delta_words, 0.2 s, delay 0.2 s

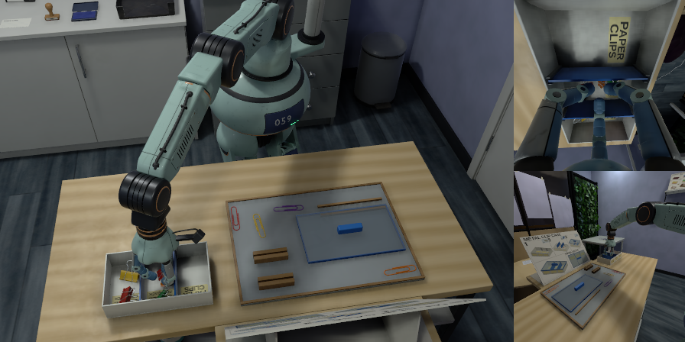R -216 936 600, -2 100 -5, -37 -6 -93, 17, tips 0 -17 146, 14 8 146, -14 8 146. Base. Camera 982, 0 72 70, 100 1 0

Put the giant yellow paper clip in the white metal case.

R up 42 tipaway 1 close 1t500500500i500500500m500500501 B500500500
